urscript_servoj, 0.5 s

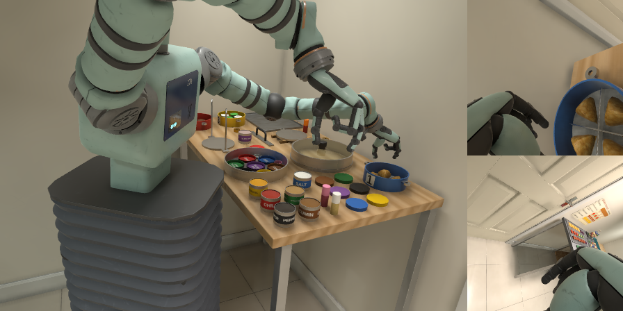R joints 136 66 -107 123 118 -100 121, 442 -180 306, -6 -20 -98, 96 -26 0, 28, tips 12 11 105, 12 67 105, 6 36 62. L joints 46 48 -25 83 48 -86 50, 630 381 85, 6 31 -95, -99 -8 -9, 29, tips 12 -11 104, 12 -68 106, 6 -37 62. Torso joints 260. Base. Camera 415 -751 503, -23 90 -38, 97 25 3
servoj([2.3795, 1.1524, -1.8741, 2.1517, 2.0521, -1.7412, 2.1163]) # right
rq_move(165) # right
set_thumb([0.012, 0.011, 0.105]) # right
set_index([0.012, 0.067, 0.105]) # right
set_middle([0.006, 0.036, 0.062]) # right
servoj([0.7966, 0.8297, -0.4283, 1.4401, 0.8432, -1.5064, 0.8806]) # left
rq_move(164) # left
set_thumb([0.012, -0.011, 0.104]) # left
set_index([0.012, -0.068, 0.106]) # left
set_middle([0.006, -0.037, 0.062]) # left
set_torso([0.260])
set_base([0.000, 0.000, 0.0000])

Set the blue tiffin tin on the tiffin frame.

servoj([2.3776, 1.1519, -1.8743, 2.1518, 2.0500, -1.7400, 2.1165]) # right
rq_move(164) # right
set_thumb([0.012, 0.010, 0.105]) # right
set_index([0.012, 0.066, 0.105]) # right
servoj([0.7067, 0.7322, -0.3736, 1.6326, 0.6841, -1.7383, 1.3736]) # left
rq_move(163) # left
set_middle([0.006, -0.037, 0.061]) # left
